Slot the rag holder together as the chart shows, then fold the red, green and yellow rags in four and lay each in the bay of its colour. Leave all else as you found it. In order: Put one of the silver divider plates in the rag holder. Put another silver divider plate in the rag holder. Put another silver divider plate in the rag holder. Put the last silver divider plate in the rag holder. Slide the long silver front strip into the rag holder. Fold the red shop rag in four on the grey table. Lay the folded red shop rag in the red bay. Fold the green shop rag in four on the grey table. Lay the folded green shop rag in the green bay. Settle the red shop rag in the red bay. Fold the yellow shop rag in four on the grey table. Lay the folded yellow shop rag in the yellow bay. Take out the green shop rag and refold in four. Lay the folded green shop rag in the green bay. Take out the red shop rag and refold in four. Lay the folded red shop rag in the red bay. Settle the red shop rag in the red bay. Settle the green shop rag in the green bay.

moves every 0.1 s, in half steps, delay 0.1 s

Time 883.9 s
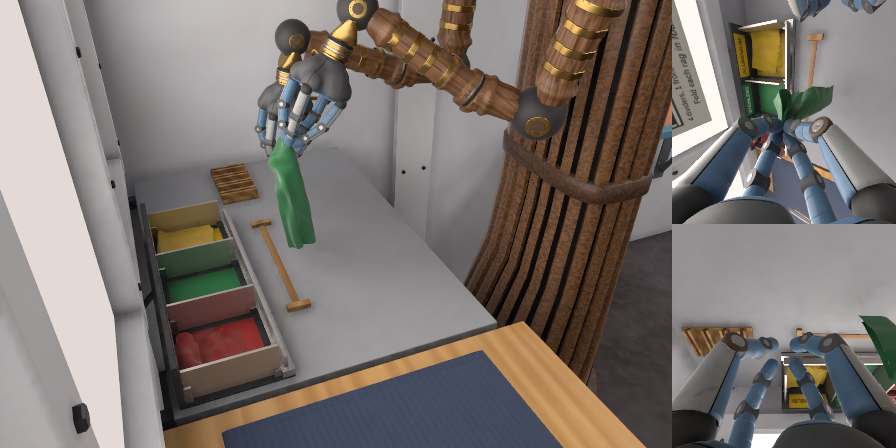C533 R465654576484598493460487409030t500475679i525500679m500525679r475500679e573614610 L479621526453587483533535588001t500512679i515498680m502491682r492500680e603609522

hold
hold
hold
hold
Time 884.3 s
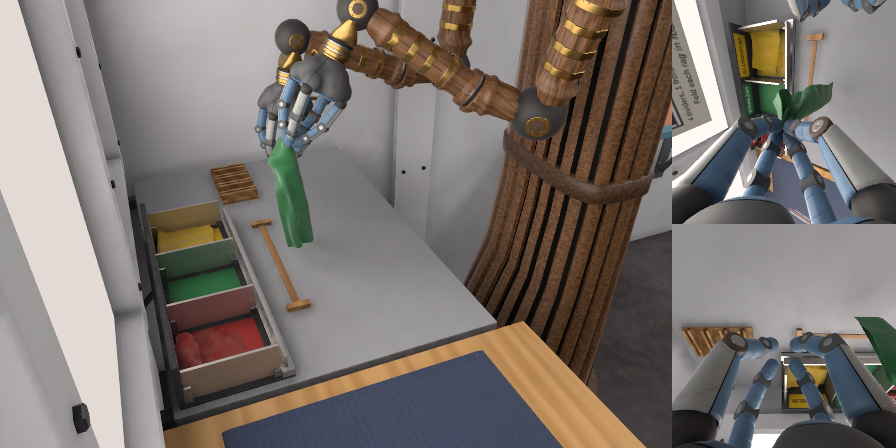C533 R465654576484598493460487409030t500475679i525500679m500525679r475500679e573614610 L479621526453587483533535588001t500512679i515498680m502491682r492500680e603609522

hold
hold
hold
hold
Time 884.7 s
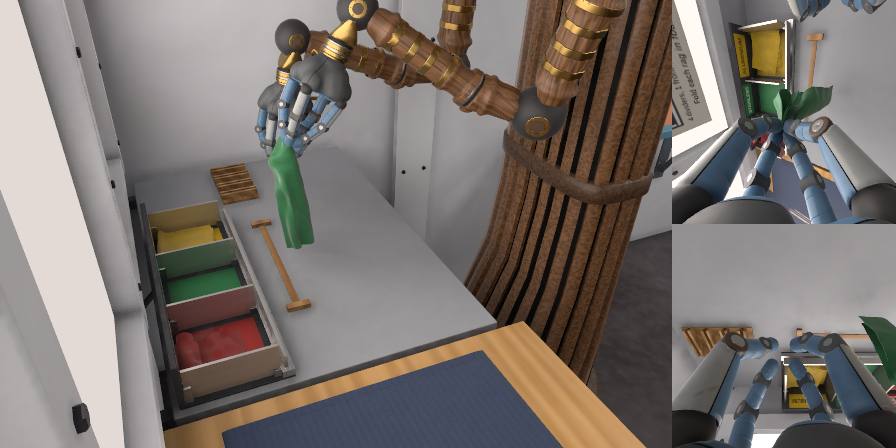C533 R465654576484598493460487409030t500475679i525500679m500525679r475500679e573614610 L479621526453587483533535588001t500512679i515498680m502491682r492500680e603609522

hold
hold
hold
hold
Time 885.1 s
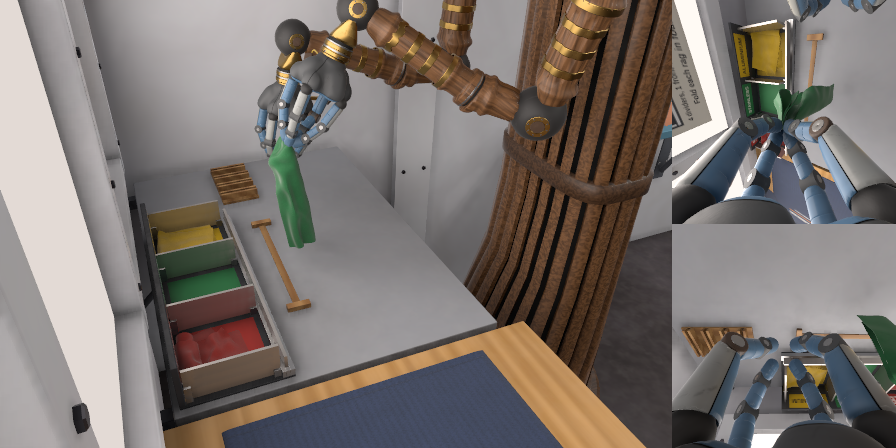C533 R465654576484598493460487409030t500475679i525500679m500525679r475500679e573614610 L479621526453587483533535588001t500512679i515498680m502491682r492500680e603609522

hold
hold
hold
hold
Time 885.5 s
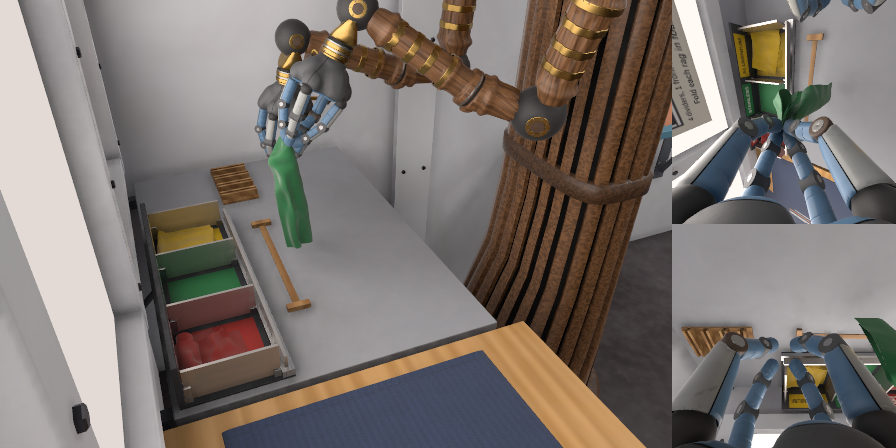C533 R465654576484598493460487409030t500475679i525500679m500525679r475500679e573614610 L479621526453587483533535588001t500512679i515498680m502491682r492500680e603609522

hold
hold
hold
hold
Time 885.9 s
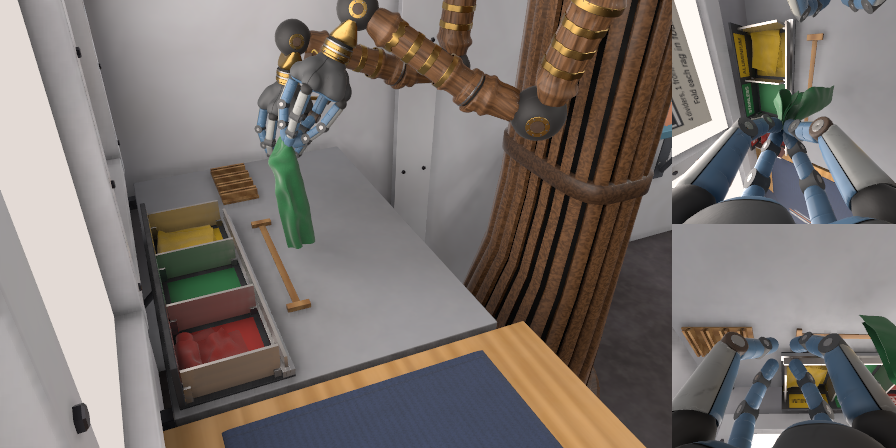C533 R465654576484598493460487409030t500475679i525500679m500525679r475500679e573614610 L479621526453587483533535588001t500512679i515498680m502491682r492500680e603609522

hold
hold
hold
hold
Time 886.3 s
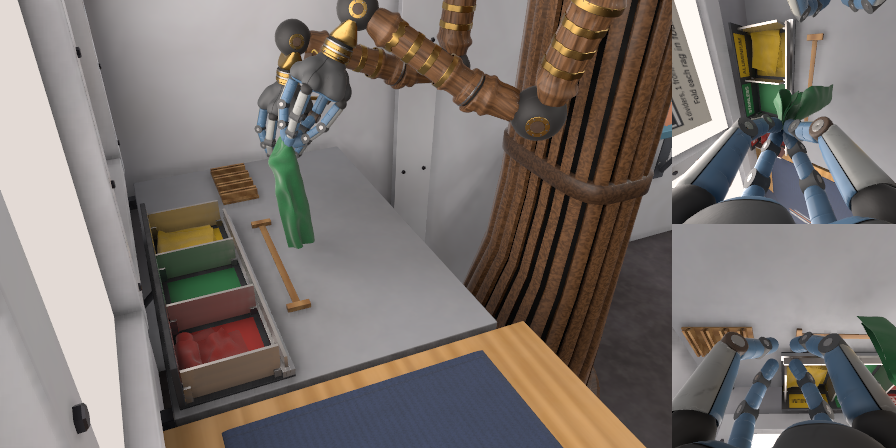C533 R465654576484598493460487409030t500475679i525500679m500525679r475500679e573614610 L479621526453587483533535588001t500512679i515498680m502491682r492500680e603609522

hold
hold
hold
L502498499497504499500
L503498498493512497500
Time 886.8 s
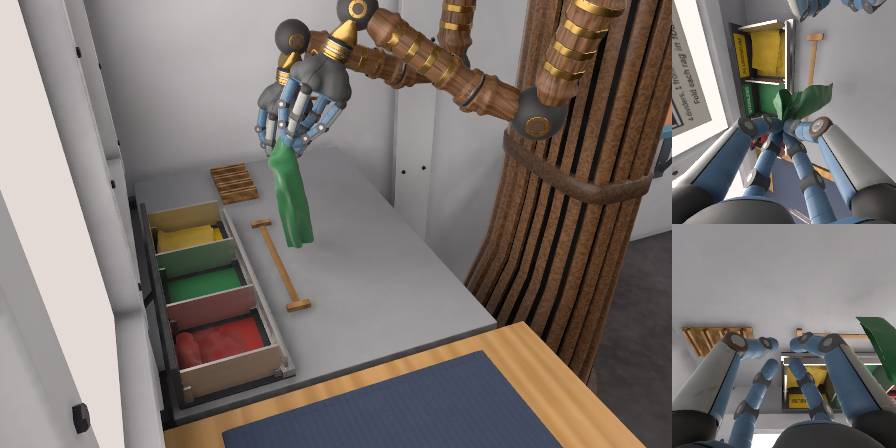C533 R465654576484598493460487409030t500475679i525500679m500525679r475500679e573614610 L479621526453587483533536587001t500512679i515498680m502491682r492500680e603609523

L502498496491520497500
L501498494488528496500
L502498496485532493500
L502498496485532493500
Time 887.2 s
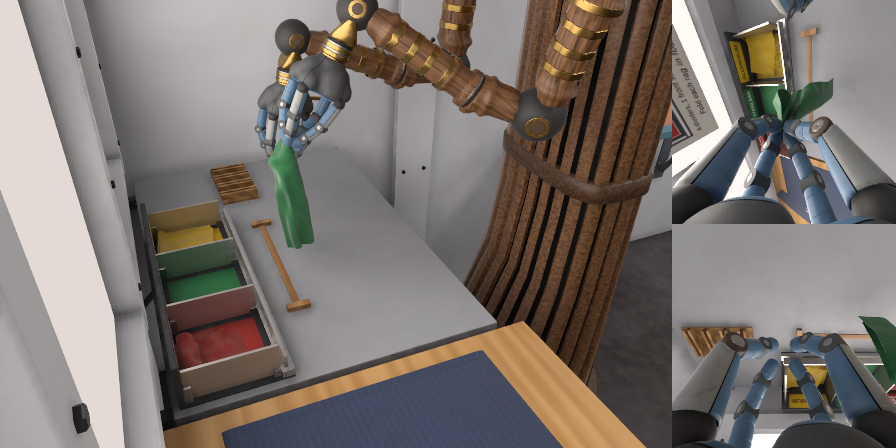C533 R465654576484598493460487409030t500475679i525500679m500525679r475500679e573614610 L479621525453587484549541577001t500512679i515498680m503491682r492500680e602609521

L501498497484532494500
L501498497484532494500
L502498496487532495500
L502498496487532495500
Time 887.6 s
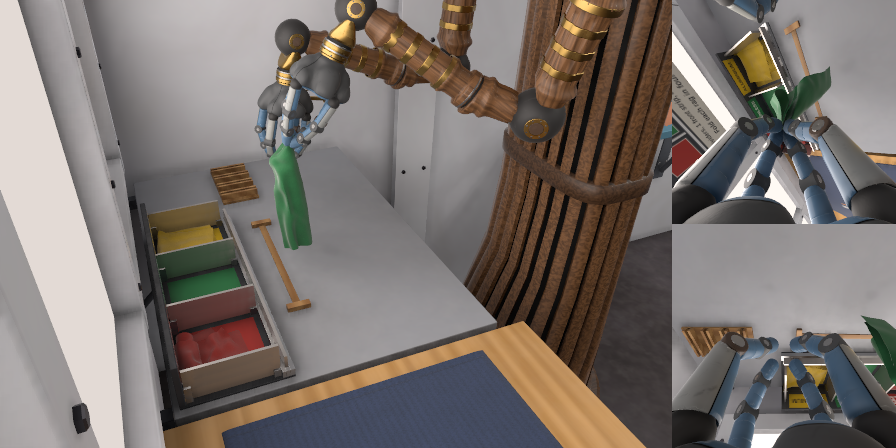C533 R465654576484598493460487409030t500475679i525500679m500525679r475500679e573614610 L478621525454587485568546557001t500512679i515498680m503491682r492500680e601610520

L501498494484532494500
L501498494484534494500
L502498496485534493500
L502498496485532493500
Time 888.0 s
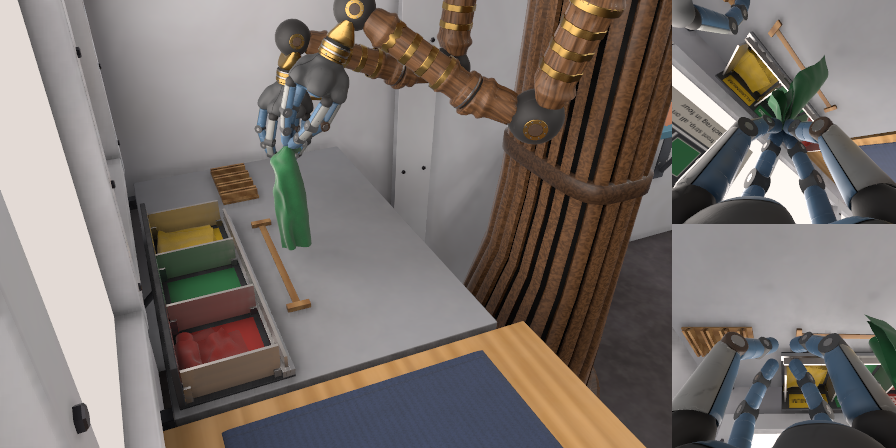C533 R465654576484598493460487409030t500475679i525500679m500525679r475500679e573614610 L478621524454588486582548532001t500512679i515498680m503491682r492500680e600610519

L502498496484532494500
L501498494484532494500
L501498494485532493500
L499498496487532495500e494496509
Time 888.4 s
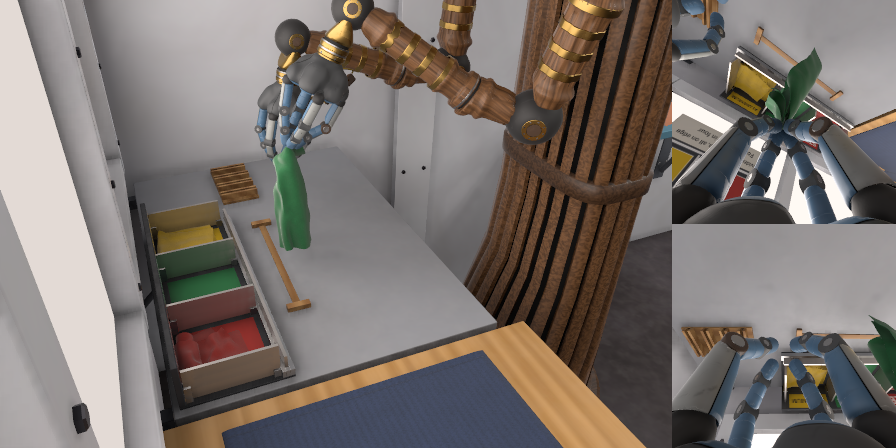C533 R465654576484598493460487409030t500475679i525500679m500525679r475500679e573614610 L478621524456589487589545505001t500512679i514498680m502491682r492500680e599609519

L501498497485532496500
L503498498484532494500
L502498496484532494500
L501498497485532493500
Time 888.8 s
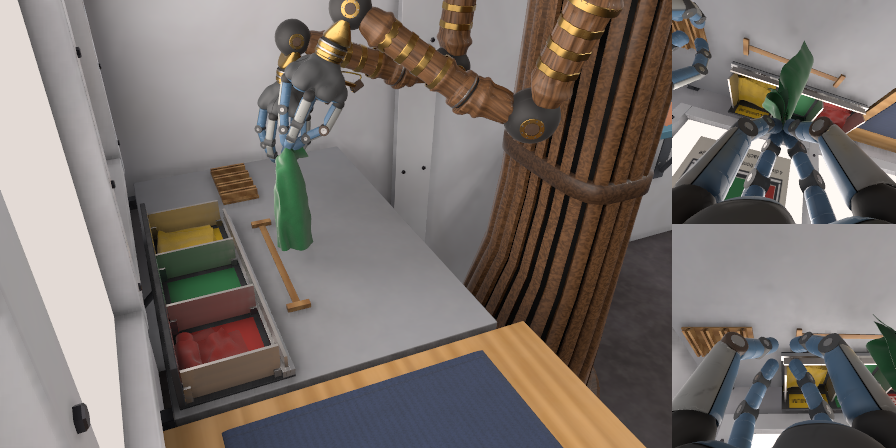C533 R465654576484598493460487409030t500475679i525500679m500525679r475500679e573613610 L478621523457589487589540478001t500512679i514498680m502491682r492500680e598609519

L501498494485532493500
L501498494484532494500
L502498496484532494500
L502498496485532493500
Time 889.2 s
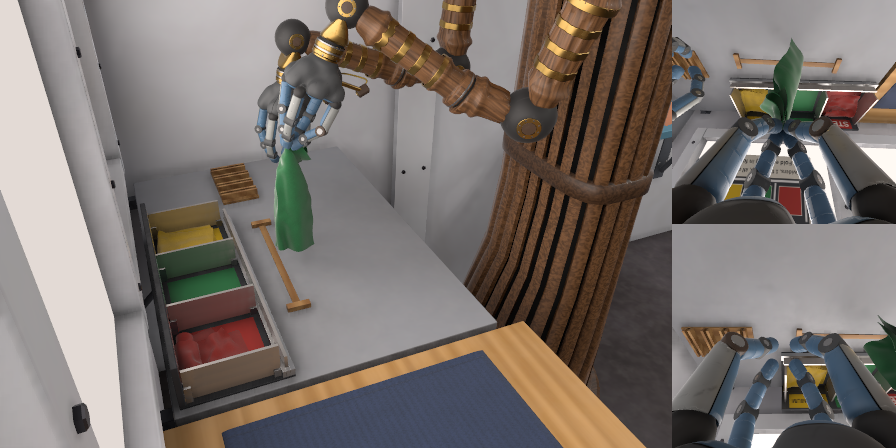C533 R465654576484598493460487409030t500475679i525500679m500525679r475500679e573613610 L477621522458590487582531452001t500512679i514498680m502491682r492500680e597609519

L502498496485532493500
L502498496484532494500
L502498496484532494500
L502498496485532496500
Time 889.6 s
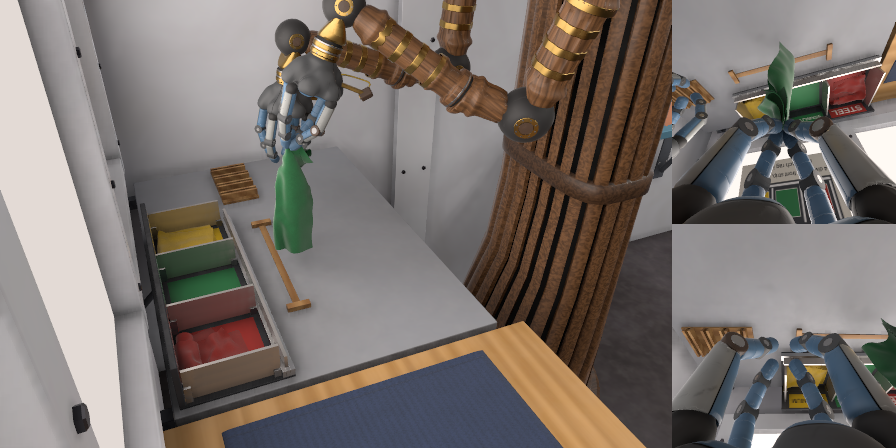C533 R465654576484598493460487409030t500475679i525500679m500525679r475500679e573613610 L477621522460591487569520430001t500512679i514498680m502491682r492500680e595608519

L501496497487532495500t500487493
L501496494485532493500
L502498496484532494500
L502498496485530496500
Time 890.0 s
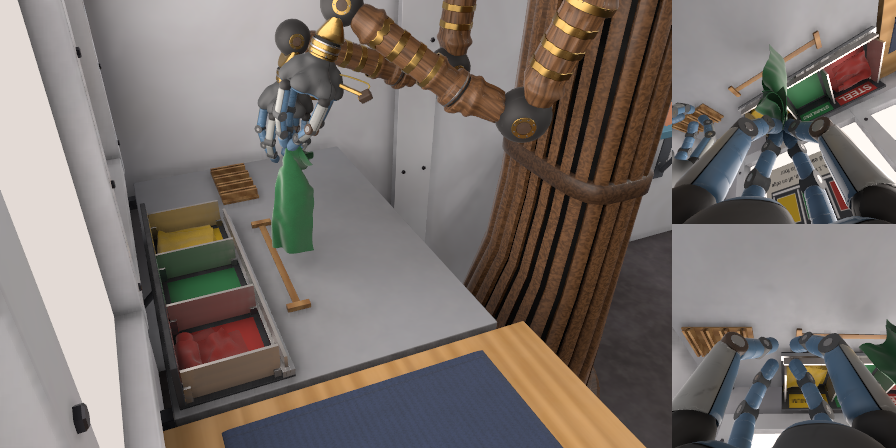C533 R465654576484598493460487409030t500475679i525500679m500525679r475500679e573613610 L477621521461591486549508413001t500512679i514498680m502491682r492500680e594608518

L501498497489524495500e496498508
L502498499493516497500
hold
hold
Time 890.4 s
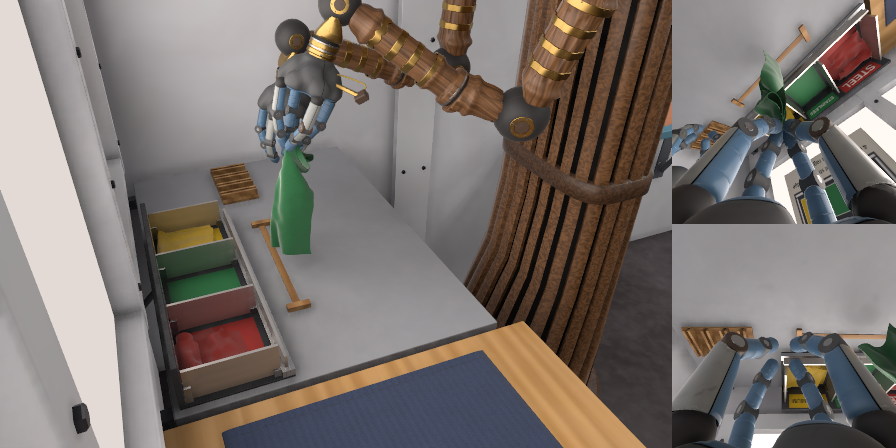C533 R465654576484598493460487409030t500475679i525500679m500525679r475500679e573613610 L476621521461591486535500406001t500512679i514498680m502491682r492500680e594608519

L503498498500500500500
hold
hold
L507500495497504499500
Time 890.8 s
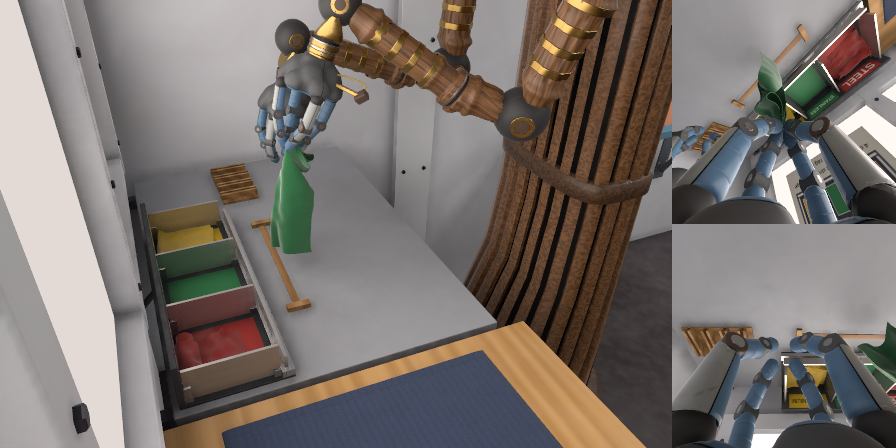C533 R465654576484598493460487409030t500475679i525500679m500525679r475500679e573613610 L477621521462591486535500406001t500512679i514498680m502491682r492500680e594608519

L512504489494510499500
L519508482491520497500
L525510476488526496500
L528512474485530496500
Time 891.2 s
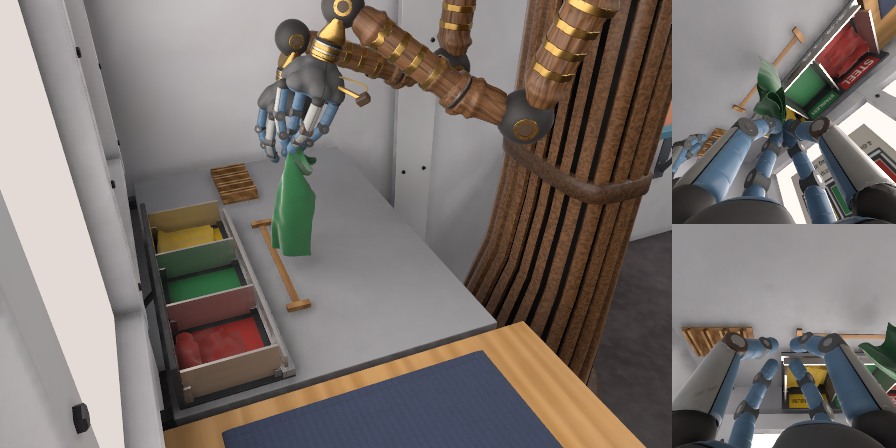C533 R465654577484598493460487409030t500475679i525500679m500525679r475500679e573613610 L479622518462591485525494403001t500512679i514498680m502491682r492500680e597610514

L530514472483532497500
L530514472483532497500
L531518474485532496500
L535534488488526493500
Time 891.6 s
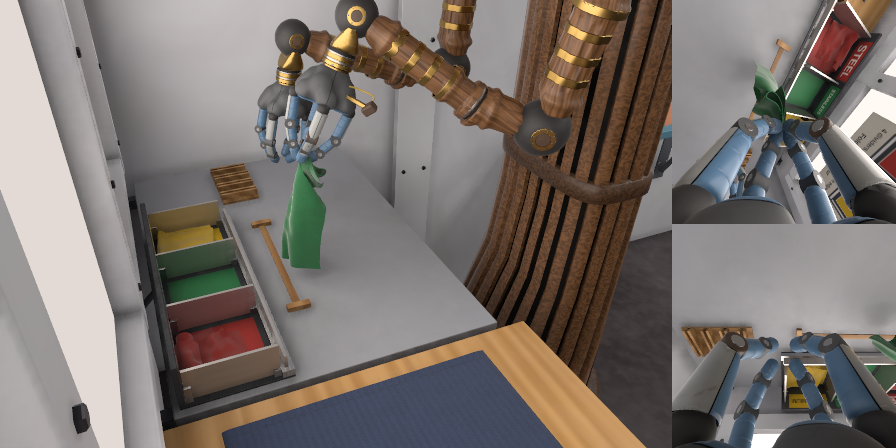C533 R465654576484598493460487409030t500475679i525500679m500525679r475500679e573613610 L485625513460590483500482402001t500512679i514498680m502491682r492500680e604612506

L543554507494516492500
L549568525502502492500
L549574539507488493500
L545566542511476495500
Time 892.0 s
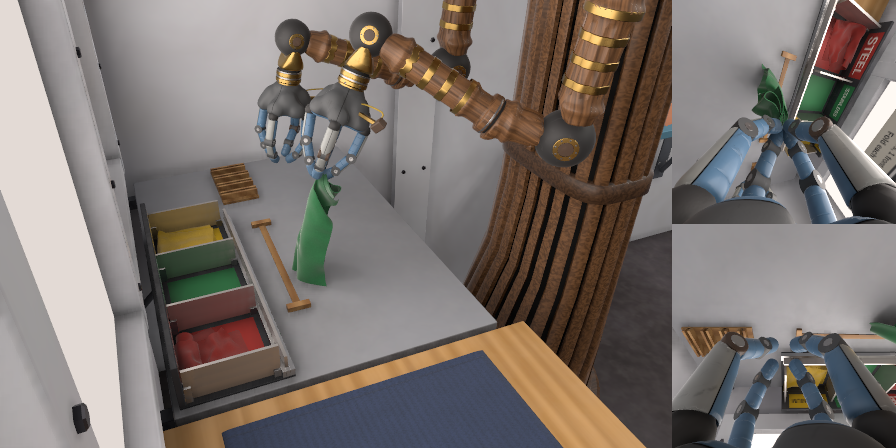C533 R465654576484598493460487409030t500475679i525500679m500525679r475500679e573613610 L494638516464592484492480402001t500512679i514498680m502491682r492500680e612613498

L543556538515470497500
L541550535515466497500
L540546533513466498500
L535542530513466498500
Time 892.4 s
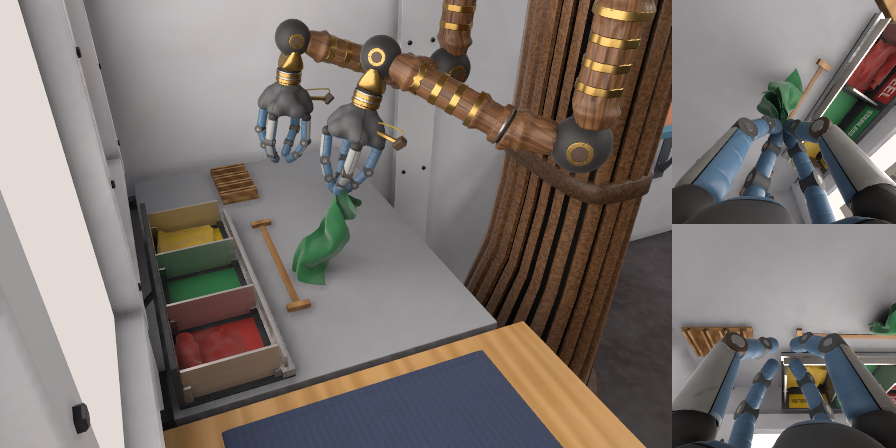C533 R465654576484598493460487409030t500475679i525500679m500525679r475500679e573613610 L503651524470594485515489402001t500512679i514498680m502491682r492500680e617613494

L532540526513466498500
L530538523512466499500
L527534522512466499500
L527534522512466499500
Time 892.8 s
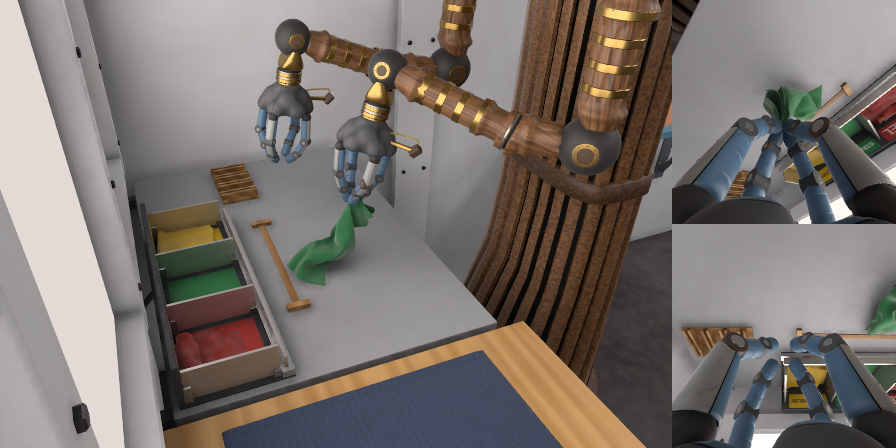C533 R465654576484598493460487409030t500475679i525500679m500525679r475500679e573613610 L510660530474595486540497408001t500512679i514498680m502491682r492500680e619613492

L526534521510466500500
L526534521510466500500
L528534520512466499500
L528534520512466499500
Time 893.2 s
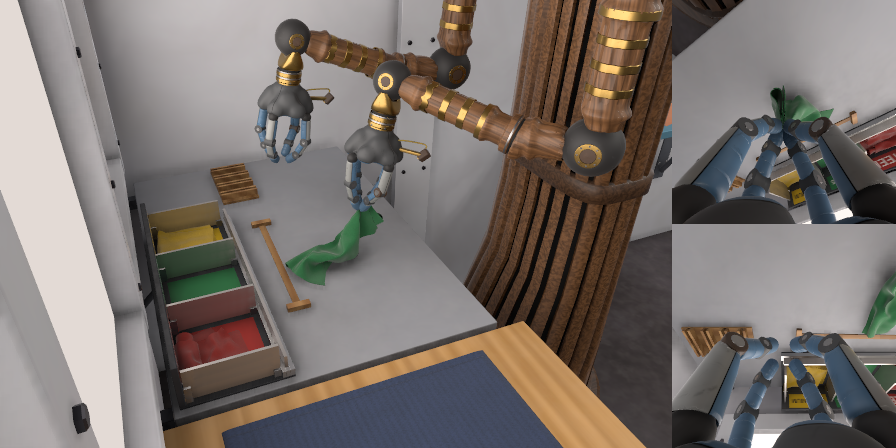C533 R465654576484598493460487409030t500475679i525500679m500525679r475500679e573613610 L515668535477597487563504422001t500512679i514498680m502491682r492500680e620613491

L526534521512466499500
L527534522512466499500e502500492
L529534521511466498500e500500490
L529536521509466499500
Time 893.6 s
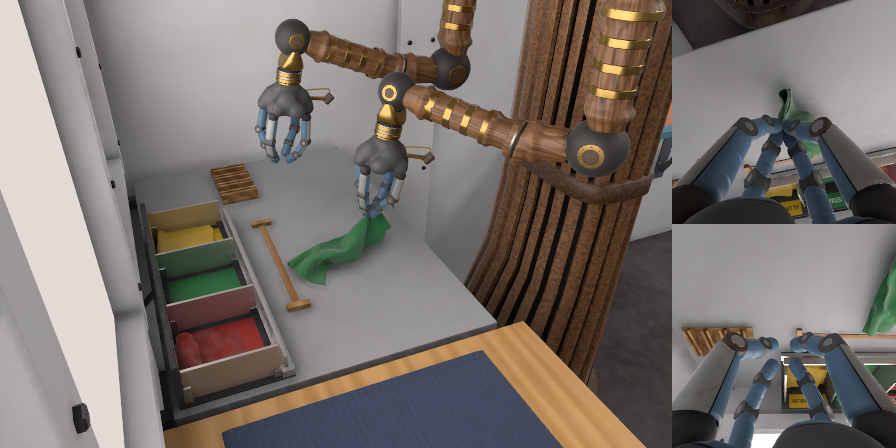C533 R465654576484598493460487409030t500475679i525500679m500525679r475500679e573613610 L521676540481598489581509442001t500512679i515498680m502491682r492500680e621613490

L527536522509464499500
L529536521509464496500
L529534524509466496500
L527534522509468496500
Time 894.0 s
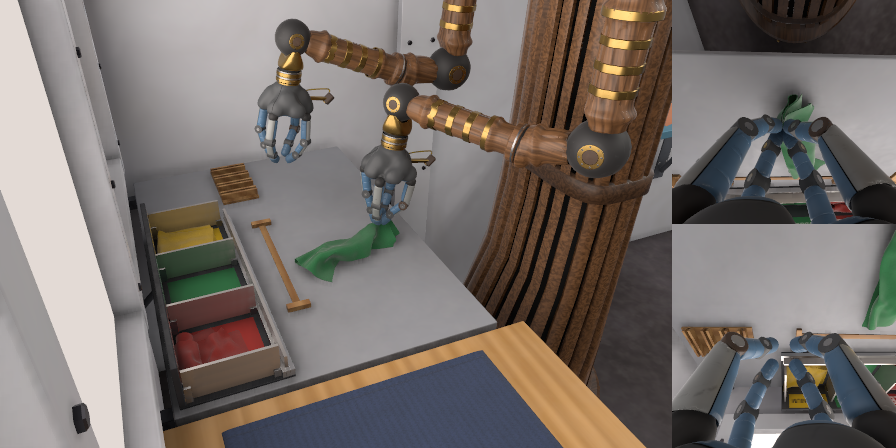C533 R465654576484598493460487409030t500475679i525500679m500525679r475500679e573613610 L527684545486599491594511467001t500512679i515498680m502491682r492500680e621613490

L526532521508470497500
L521522513505478497500
L514514510503486498500
hold
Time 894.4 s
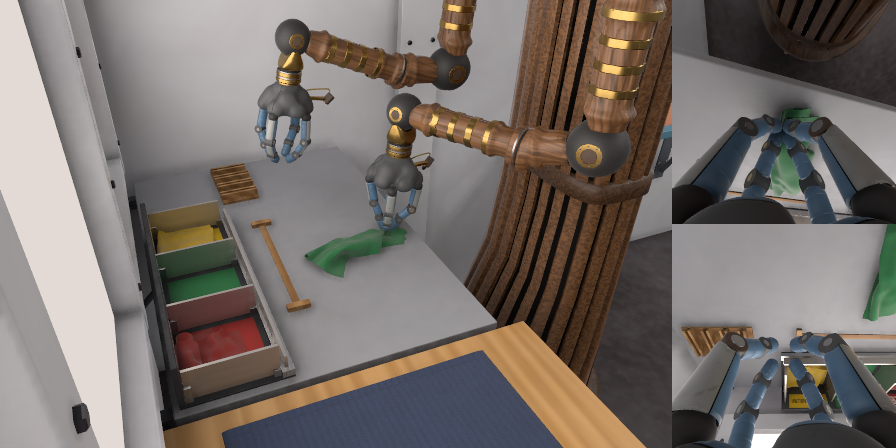C533 R465654576484598493460487409030t500475679i525500679m500525679r475500679e573613610 L532690549490599493599509487001t500512679i515498680m502491682r492500680e621613491

L504504499
hold
hold
R508502490502500499500t500497500i502500500m500503500r497500500 L502502496506502501500
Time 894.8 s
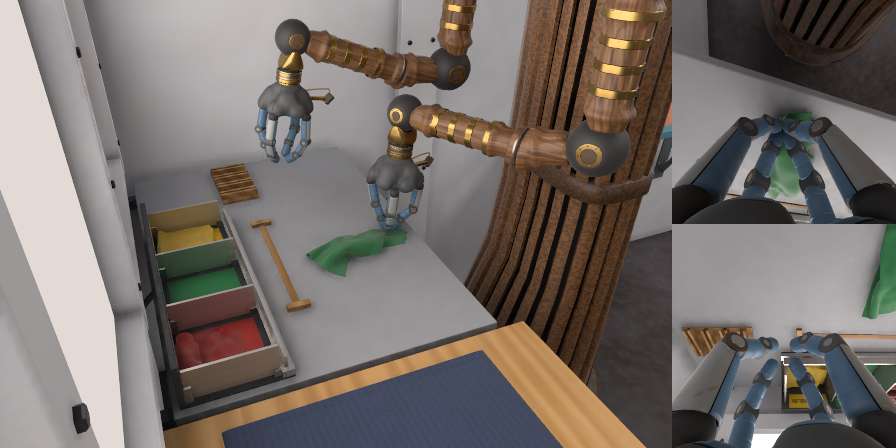C533 R465654576484598493460487409030t500475679i525500679m500525679r475500679e573613610 L532691550490599493599509489001t500511679i515498680m503491682r492500680e621613491

R511508478501498497500t500496500i503500500r496500500 L502502496511502502500
R519514458501496497500t500497500m500503500 L504502495518502505500
R527520440502496496500 L504502492523502506500
R534526426504496495500 L504502492529502507500
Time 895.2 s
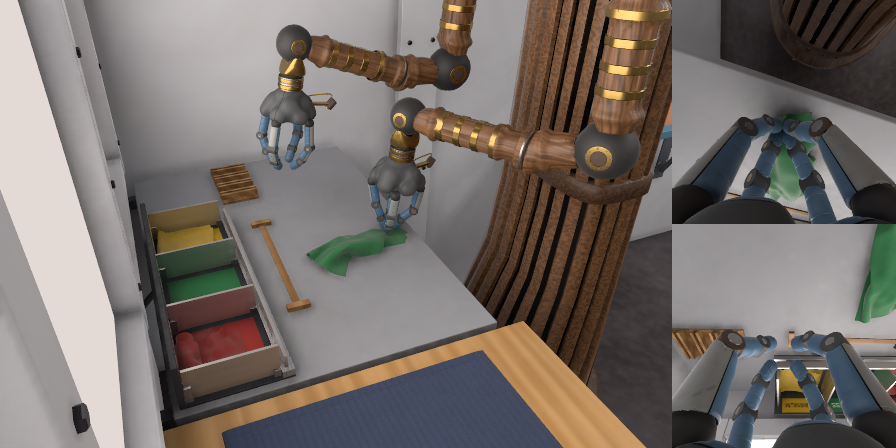C533 R469658568486599494462489408036t500472679i528500679m500528679r472500679e573613609 L532690549487599505598514489001t500511679i515498680m503491682r492500680e626613485

R539532415503494493500 L504504492532502507500
R540532412503492493500 L503504493532504507500
R540532412504492492500 L503504493529504507500
R539534415503494491500 L502504496522502507500
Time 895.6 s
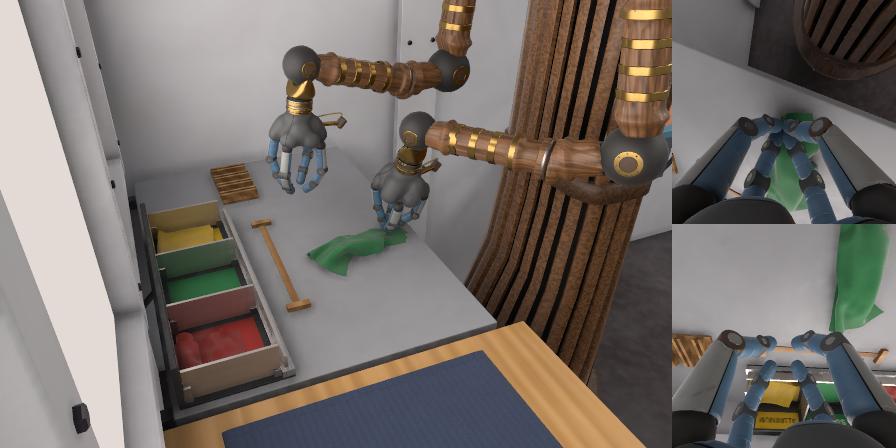C533 R478665549492600497466494406036t500472679i528500679m500528679r471500679e571613605 L532690549482595526597521492001t500511679i515498680m503491682r493500679e633611477

R539534415502494492500 L502502496515502504500
R539532415502494492500
R536532417503494493500
R530540431501494494500
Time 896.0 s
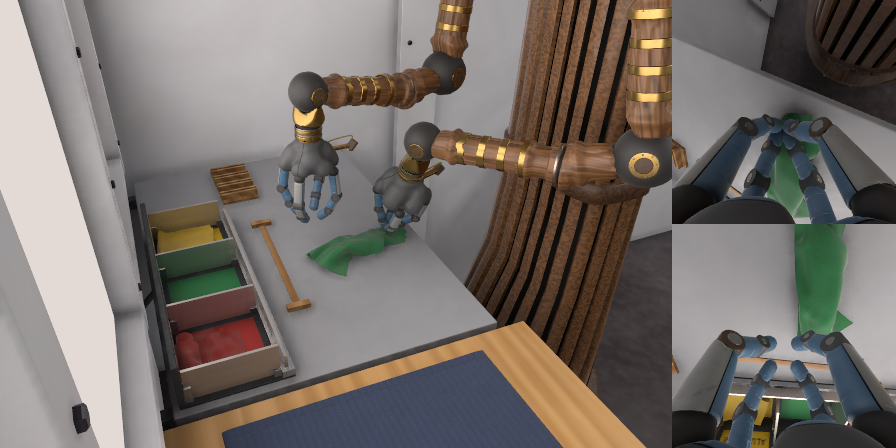C533 R486673531498600500470499405036t500472679i528500679m500528679r471500679e566612598 L532690549480593533597523493001t500511679i515498680m503491682r493500679e636610475

R524544450499496496500
R516538474
R506526491
R501514502498498501500
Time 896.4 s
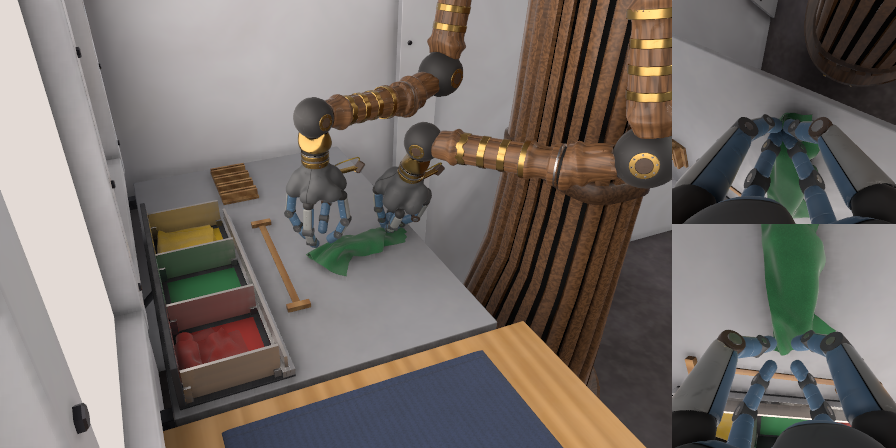C533 R489682523500600500471500404036t500472679i528500679m500528679r471500679e565612595 L532690549480592533597523493001t500511679i515498680m503491682r493500679e636610475

hold
hold
hold
hold
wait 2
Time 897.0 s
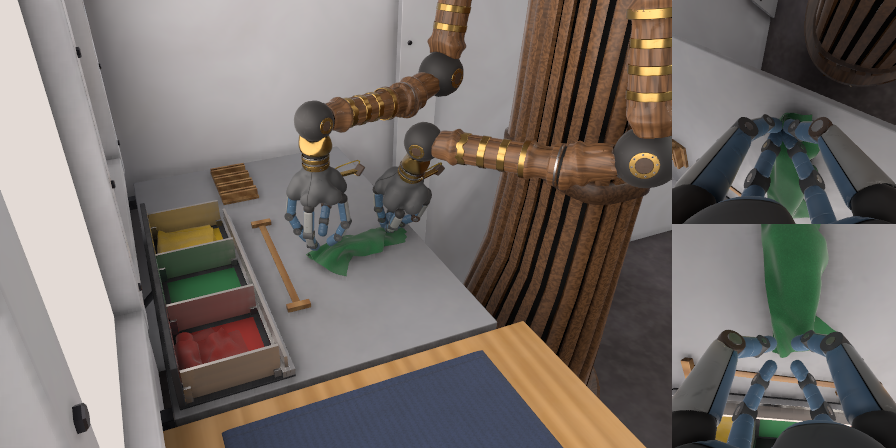C533 R489682523500600500472500404036t500472679i528500679m500528679r471500679e565612595 L532690549480592533597523493001t500511679i515498680m503491682r493500679e636610475

R499498503
hold
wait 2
R503508501
R503518501
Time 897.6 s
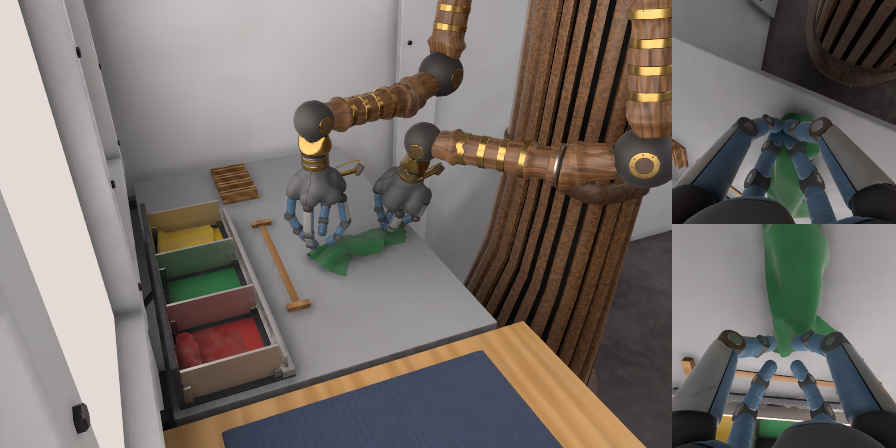C533 R489682524500600499472499404036t500472679i528500679m500528679r471500679e565612595 L532690549480592533597523493001t500511679i515498680m503491682r493500679e636610475

R501530502
R500536500
R500532500
R501522502
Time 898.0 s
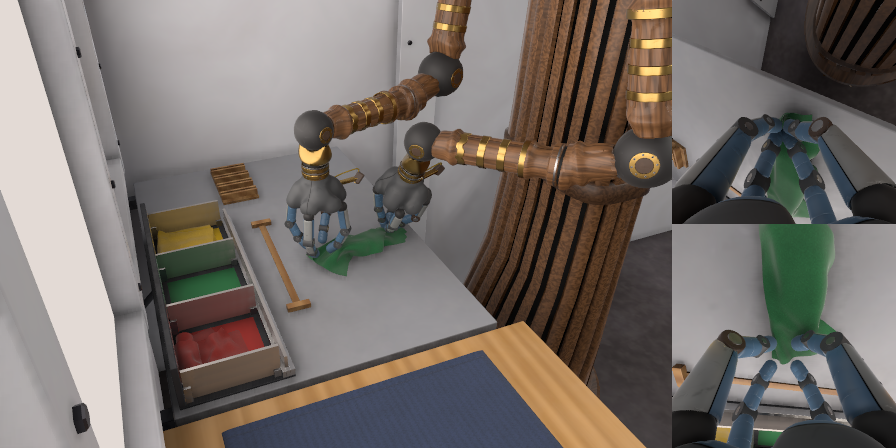C533 R489689523500600500472500404036t500472679i528500679m500528679r471500679e565612595 L532690549480592533597523493001t500511679i515498680m503491682r493500679e636610475

R504512502
hold
hold
Rt500503500i496500500m500498500r503500500
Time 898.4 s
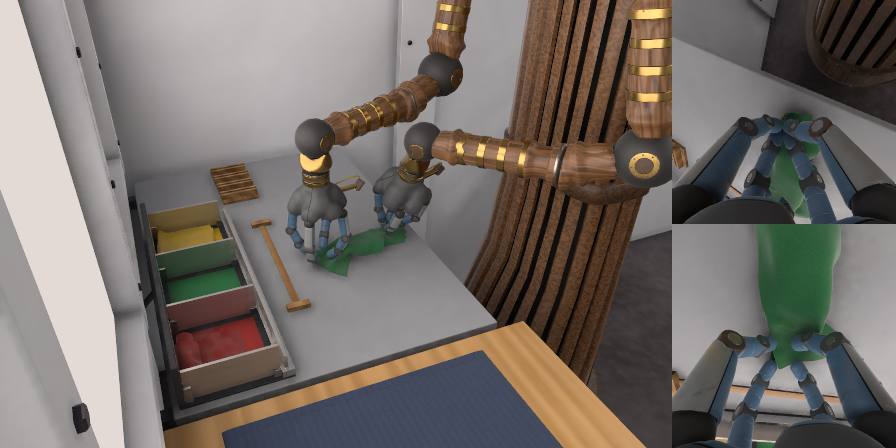C533 R489692523500600500472500404036t500472679i528500679m500528679r471500679e565612595 L532690549480592533597523493001t500511679i515498680m503491682r493500679e636610475

Rt500505500i494500500m500495500r505500500
Rt500505500
Rt500505500i494500499m500495500r505500500
Rt500505500i494500499m500495500r505500500
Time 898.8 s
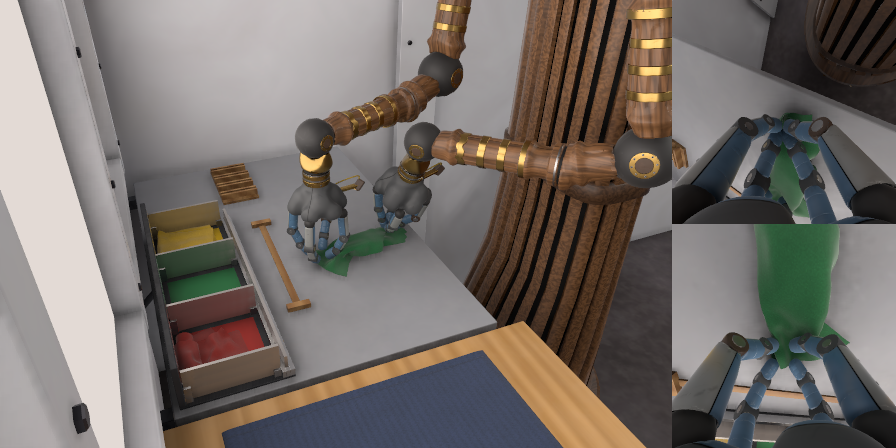C533 R489692523500600500472500404027t500477679i522500679m500524679r476500679e565612595 L532690549480592533597523493001t500511679i515498680m503491682r493500679e636610475

Rt500505500i494500500m500495500r505500500
Rt500505500i495500500m500494500r506500500
Rt500505500i495500500m500494500r506501500
Rt500505500i494500500m500494500r506501500
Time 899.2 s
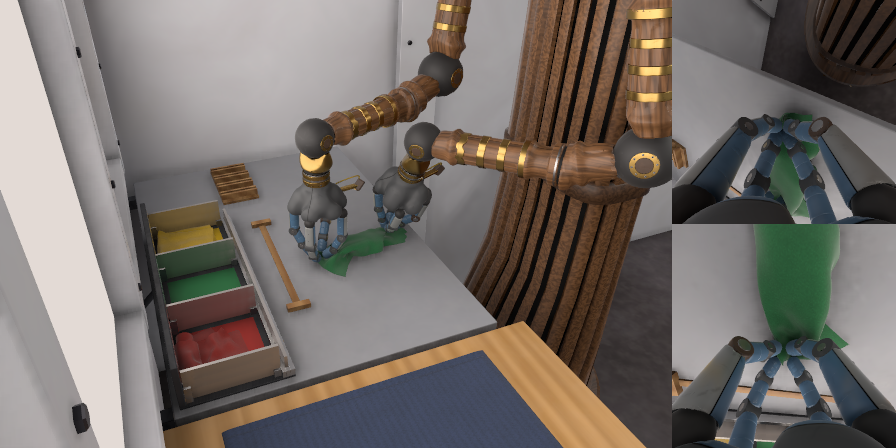C533 R489692523500600499472499404016t500483679i516500679m500518680r481500680e565612595 L532690549480592533597523493001t500511679i515498680m503491682r493500679e636610475

Rt500506500i494500500m500493499r507500499
Rt500506499i494500499m500493499r508500498
Rt500507499i493500499m499493499r509499498
Rt500502499i492500500m499493499r509499498
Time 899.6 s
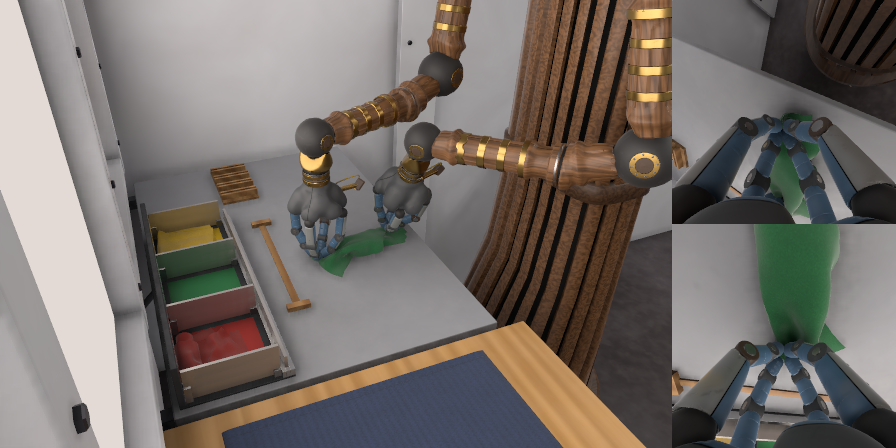C533 R489691524500600499472499404006t500487680i512501680m501513680r485501681e565612595 L532690549480592533597523493001t500511679i515498680m503491682r493500679e636610475

Ri491499501m499492500r504499498
R501502502i496499498m499490500
Ri498500496m500489498
Rt500505497i490501494m501491493r509501496
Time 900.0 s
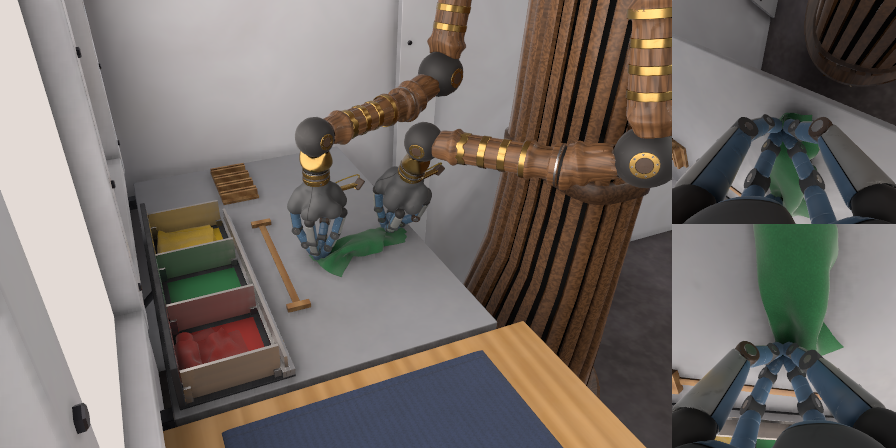C533 R489691523500600499472499404002t500487680i511498682m499509683r487499680e565612595 L532690549480592533597523493001t500511679i515498680m503491682r493500679e636610475

Rt500507496i487502494m501491492r511501495
Rt500507497
hold
Ri488501494
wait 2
